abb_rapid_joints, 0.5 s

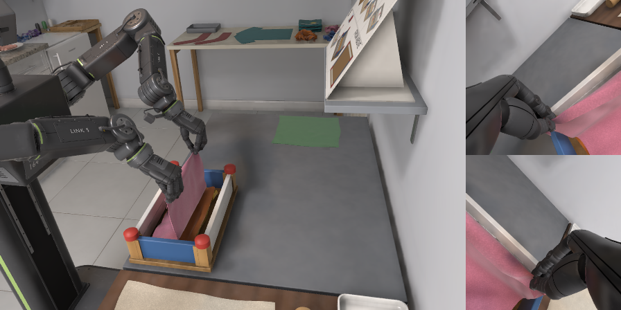R joints 121 33 -122 114 70 -58 84, 527 -87 174, -1 0 -100, 100 9 -1, 0, tips 13 29 105, 18 40 105, 5 41 105, -10 39 102, -24 40 92. L joints 126 34 -126 116 72 -59 88, 524 108 183, 0 0 -100, -100 -1 0, 0, tips 12 -33 105, 19 -41 105, 2 -42 105, -10 -38 102, -24 -40 92. Torso joints 643. Base. Camera 871 -741 713, -23 82 -52, 97 23 -7
T_ROB_R: MoveAbsJ [121.5,32.9,-121.9,114.1,69.9,-57.7,83.6], vmax, fine, tool0;
T_ROB_R: g_MoveTo 0.0;
T_ROB_R: Set_thumb [12.6,28.7,104.8];
T_ROB_R: Set_index [17.6,40.0,104.8];
T_ROB_R: Set_middle [5.2,41.1,105.2];
T_ROB_R: Set_ring [-10.1,38.6,102.4];
T_ROB_R: Set_little [-23.5,40.0,91.6];
T_ROB_L: MoveAbsJ [126.5,33.6,-126.1,115.9,71.5,-58.5,88.4], vmax, fine, tool0;
T_ROB_L: g_MoveTo 0.0;
T_ROB_L: Set_thumb [12.4,-33.3,104.8];
T_ROB_L: Set_index [18.9,-41.4,105.3];
T_ROB_L: Set_middle [2.4,-42.0,105.1];
T_ROB_L: Set_ring [-10.4,-38.3,102.2];
T_ROB_L: Set_little [-23.6,-39.6,91.9];
Set_torso [643.0];
Set_base [0.0,0.0,0.0];

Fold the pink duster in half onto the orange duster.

T_ROB_R: MoveAbsJ [116.4,30.3,-123.1,107.5,66.6,-55.4,84.2], vmax, fine, tool0;
T_ROB_R: Set_thumb [16.2,59.4,89.5];
T_ROB_R: Set_index [15.6,23.3,96.2];
T_ROB_R: Set_middle [4.0,32.2,100.2];
T_ROB_R: Set_ring [-10.1,38.8,102.4];
T_ROB_R: Set_little [-23.3,40.7,91.6];
T_ROB_L: MoveAbsJ [119.3,32.3,-125.3,108.9,67.7,-55.8,85.7], vmax, fine, tool0;
T_ROB_L: Set_thumb [16.6,-64.2,88.2];
T_ROB_L: Set_index [15.2,-24.3,96.9];
T_ROB_L: Set_middle [4.3,-33.9,100.7];
T_ROB_L: Set_ring [-10.3,-39.0,101.7];
T_ROB_L: Set_little [-23.4,-40.3,91.8];
